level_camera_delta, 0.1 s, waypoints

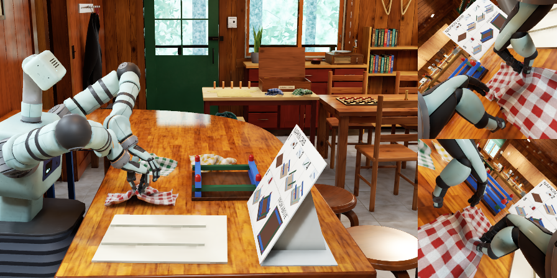R -224 579 1621, 2 100 9, 98 -4 21, 0, tips 14 28 104, 18 38 104, 3 38 105. L -220 571 1717, 2 100 -9, -97 4 24, 60, tips 13 -3 104, 18 -76 105, 3 -76 105. Base. Camera 1626, 0 24 97, 100 0 0

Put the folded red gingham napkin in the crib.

R500497500500499500500t502528487i498483491m501492494 L500498502500500500501t500500500i500500499m500500500 B500500500
